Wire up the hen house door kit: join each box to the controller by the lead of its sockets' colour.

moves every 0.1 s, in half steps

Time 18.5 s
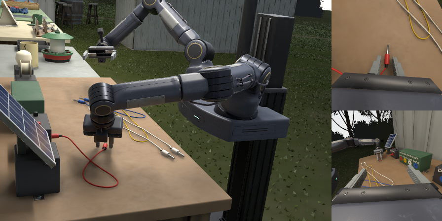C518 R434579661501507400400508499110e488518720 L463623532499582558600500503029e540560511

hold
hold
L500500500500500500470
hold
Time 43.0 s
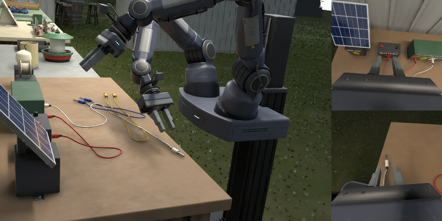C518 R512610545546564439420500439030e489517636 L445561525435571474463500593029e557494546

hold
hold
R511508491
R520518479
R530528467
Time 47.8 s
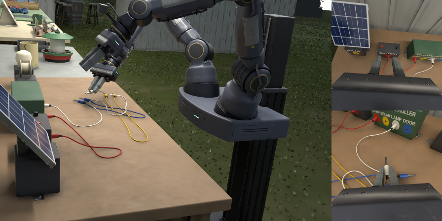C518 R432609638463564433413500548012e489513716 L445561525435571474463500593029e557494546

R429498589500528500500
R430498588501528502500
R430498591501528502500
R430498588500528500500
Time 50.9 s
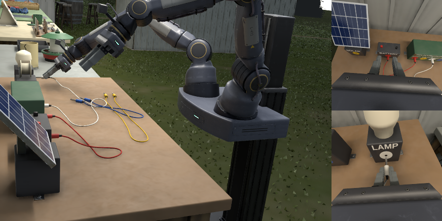C518 R366614695429565472463500593012e472530703 L444561525435571474463501593029e557494546

R479498491
R475496489
R471496486
R470496487499500503500
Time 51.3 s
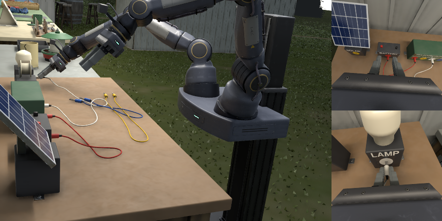C518 R360614693430565472463500593012e468534699 L445561525435571474463501593029e557494546

R469496486
R469494486
R475494489
hold
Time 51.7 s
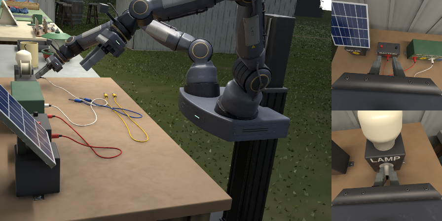C518 R358614692430566472463500593012e466538696 L445561526435571474463500593029e557494546

R483494494499502507500
R484494493
R495496499499502503500
R504496500
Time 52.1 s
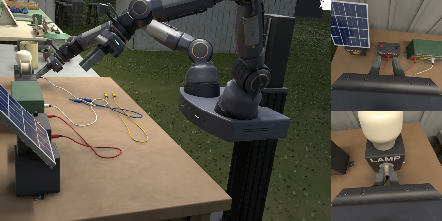C518 R358614691430566473463500593012e466538696 L445561525435571474463501593029e557494546

R507498501499500503500
hold
hold
hold
R504496500500498500517
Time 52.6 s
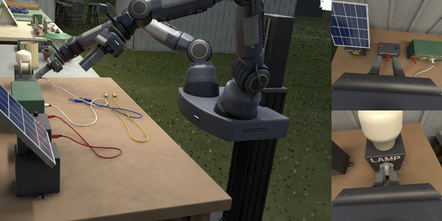C518 R358614691429565473464500593012e467537697 L445561525435571474463501593029e557494546

hold
hold
R504496500500500500500
hold
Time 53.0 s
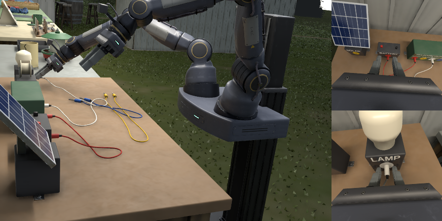C518 R358614692429565472463500593029e467536697 L445561525435571474463501593029e557494546

hold
R505496501
R523484508
R543468515
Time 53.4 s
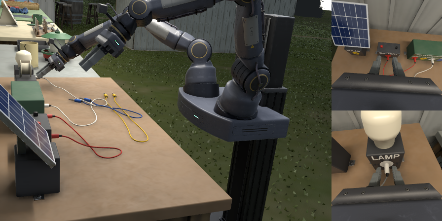C518 R361612693429565472463500593029e468534698 L444561525435571474463501593029e557494546

R562452520500502500500
R574446513501504497500
R584464487503506494500
R588490457503512489500
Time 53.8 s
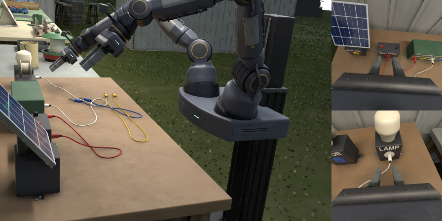C518 R377604693430567476467499594029e478518702 L445561526435571474463501593029e557494546

R594506442502516487500
R591510441503516489500
R593512440504516486500
R592512439504516486500
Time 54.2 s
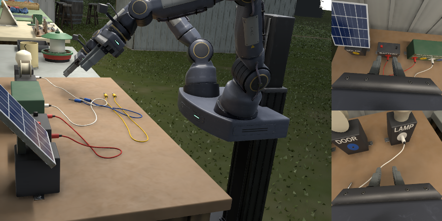C518 R396606680434574486479500598029e487506698 L445561525435571474463501593029e557494546

R592512439502516487500
R591514441502516487500
R593514440501516490500
R590512440501518495500
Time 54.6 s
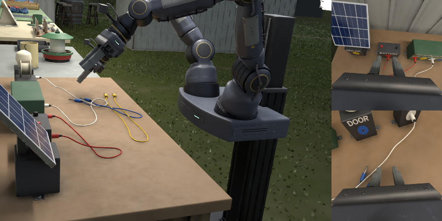C518 R415608667438579495490499600029e493499691 L445561525435571474463501593029e557494546

R590512440500518500500e507492492
R587508439499516510500e498500488
R578506447500514521500
R566504451500512525500
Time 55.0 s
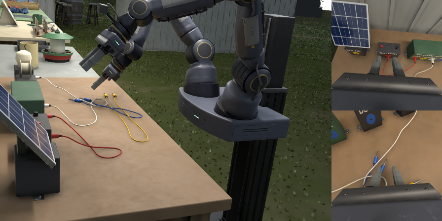C518 R433610655431572502502499600029e492499689 L445561525435571474463500593029e557494546

R546500464499510523500
R529498479499506519500
R514496492
R505498497500502504500
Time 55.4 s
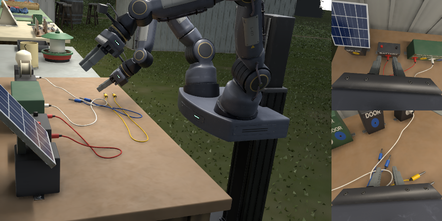C518 R438610651424564505506500600029e488502683 L445561525435571474463500593029e557494546

hold
R501500502500500500500
hold
hold
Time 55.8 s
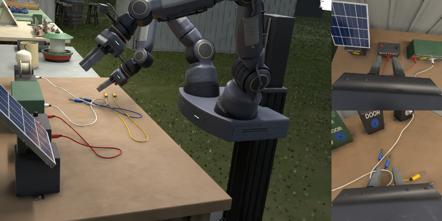C518 R438610651423564505506500600029e487503683 L445561525435571474463500593029e557494546

hold
hold
hold
R501500502
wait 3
R491504500500510500500
R482510501500520500500
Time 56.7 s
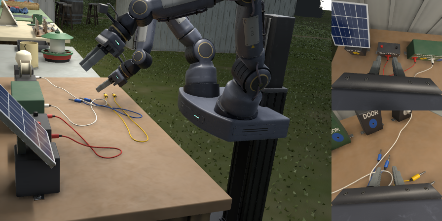C518 R436611651424564508511500599029e487503682 L445561525435571474463500593029e557494546

R476516502500526500500
R472518504500530500500
R471518502500532500500
R473518501500530500500
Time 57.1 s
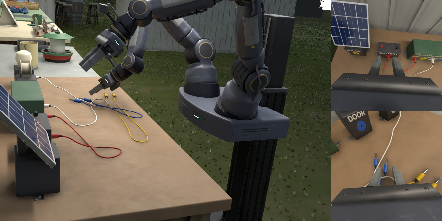C518 R430615652428564525532500595029e481508675 L445561525435571474463500593029e557494546

R476524502500526500500
R479530503500522500500
R486532503500514500500
R491532505
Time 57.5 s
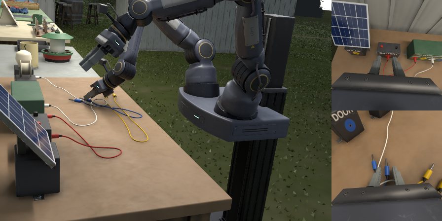C518 R426622652432565535545500589029e476515670 L445561525435571474463500593029e557494546

R498520504
hold
hold
R502498499500500500470
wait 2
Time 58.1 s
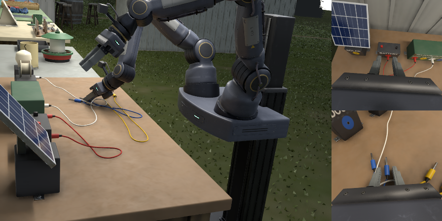C518 R426624652432565535545499589029e475517669 L445561525435571474463500593029e557494546

hold
hold
hold
hold
hold
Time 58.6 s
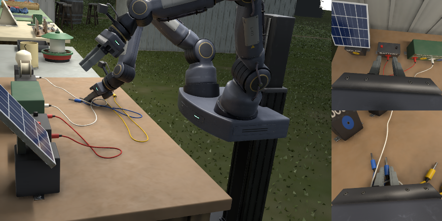C518 R426624652432565535545499589012e475517669 L445561525435571474463500593029e557494546

R501474502
R499448503
R492432502498492501500
R483436503500482500500
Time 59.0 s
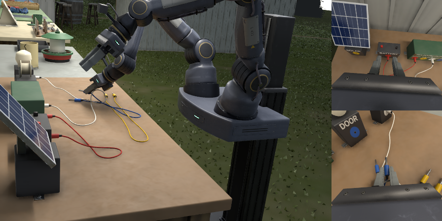C518 R424613652430565532541500591012e479511673 L445561525435571474463500593029e557494546

R471458505501472502500
R461484504501466502500
R459498505500464500500
R461498504498464501500
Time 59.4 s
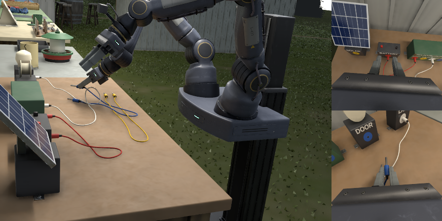C518 R416610653425564514518499598012e483507681 L445561525435571474463500593029e557494546

R462496506498464501500
R461496504500462500500
R463496503500462500500
R464496502498464501500
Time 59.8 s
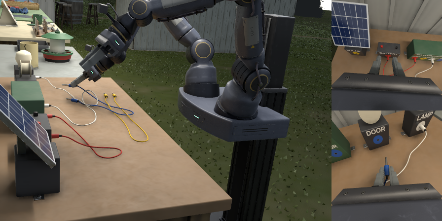C518 R407609654424564493490500600012e484507690 L445561525435571474463500593029e557494546

R465498504498464501500
R463500503500464500500
R452508497500470500500
R444516490500478500500
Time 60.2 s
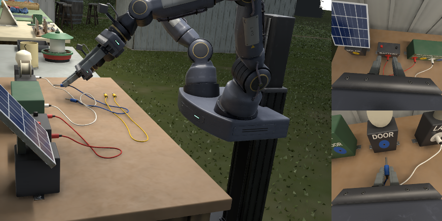C518 R398611653428565475467500594012e482512699 L445561525435571474463500593029e557494546

R448520486500486500500
R460518486
R481508490
hold
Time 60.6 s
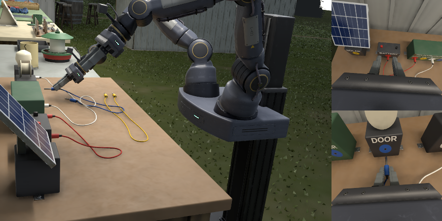C518 R390614651429565472463500593012e476519698 L445561525435571474463501593029e557494546

R503498501
hold
hold
R483498494
R466498485
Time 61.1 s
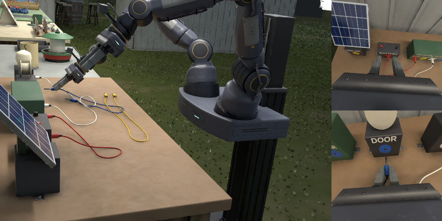C518 R389614651429564472463500593012e476519697 L445561525435571474463501593029e557494546

R465498483
R474496487
R476496491
R477496492499500503500
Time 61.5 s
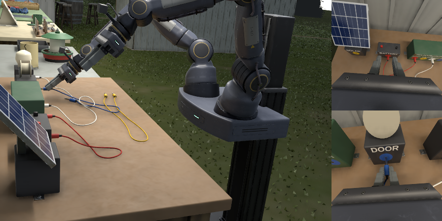C518 R382614647429565472463500593012e473521691 L445561525435571474463501593029e557494546

R471496489
R468496488499500503500
R465496488
R463494487
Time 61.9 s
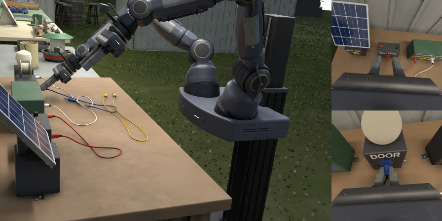C518 R377614646429564471463500593012e471524687 L445561526435571474463501593029e557494546

R469494490499502505500
R480494493
hold
R483494494
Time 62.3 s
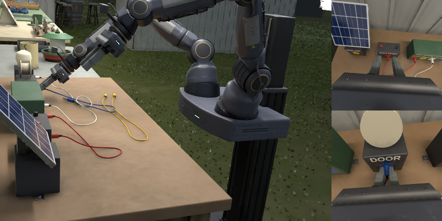C518 R376614645429565472463500593012e471524685 L445561525435571474463500593029e557494546

R492496498499500505500
R501498502499500503500
R504498502
hold
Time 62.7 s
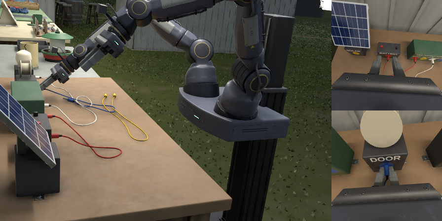C518 R376614645429564472463500593012e471524686 L444561525435571474463500593029e557494546

hold
hold
hold
R503498501
R505498501
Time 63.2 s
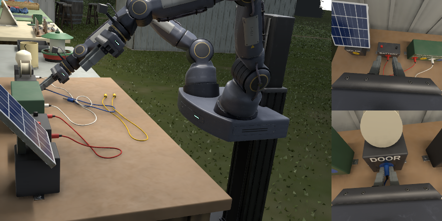C518 R376614645429564472463500593012e471524687 L445561525435571474463500593029e557494546

R505496501
hold
hold
R505496501500500500517
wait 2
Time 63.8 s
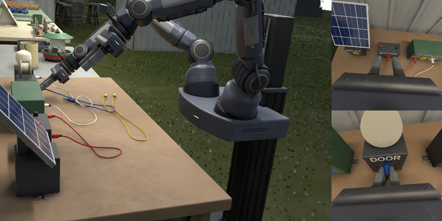C518 R376614645429564472463500593022e471524687 L445561525435571474463501593029e558494546

hold
hold
hold
R514492504
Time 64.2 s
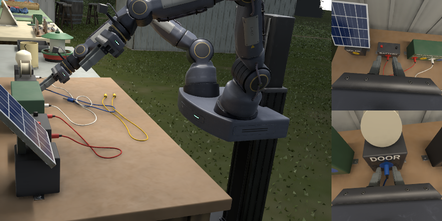C518 R377614645429564472463500593029e471524687 L445561525435571474463501593029e557494546

R532478512
R553460520500502500500
R567446524500504500500
R574452513500512500500
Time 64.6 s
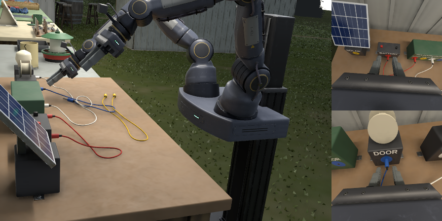C518 R386607649428564473464500593029e478514692 L445561525435571474463501593029e557494546

R571480499500524500500e537446451
R568504486500534500500e522462425
R565512484500538500500
R566516486500540500500
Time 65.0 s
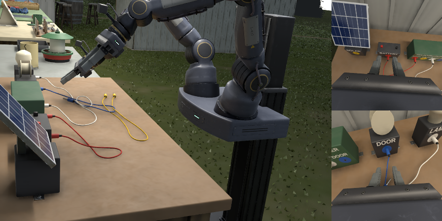C518 R401605647424564489486501599029e484505681 L445561525435571474463500593029e557494546

R564516487500538500500
R564516487502536499500
R564514487502536499500
R556512489500532500500
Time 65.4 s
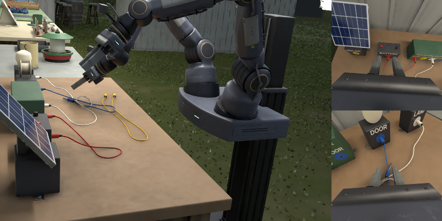C518 R414609645424564510513500599029e486504669 L445561525435571474463501593029e557494546

R541510491500524500500
R525506495500514500500
R512502498
hold
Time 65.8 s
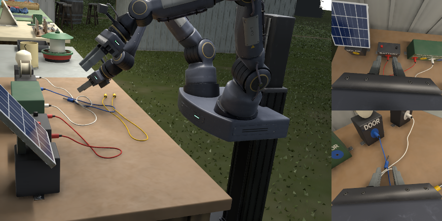C518 R420610643425564519525500597029e486505664 L445561525435571474463500593029e557494546

hold
hold
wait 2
R498498501
hold
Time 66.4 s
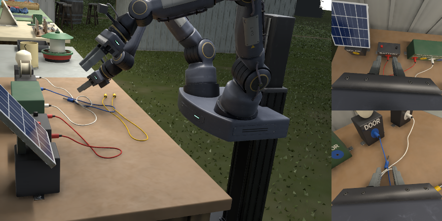C518 R420610643425564519524500597029e486505664 L445561525435571474463500593029e557494546

R498498501
hold
hold
R494504501500508500490
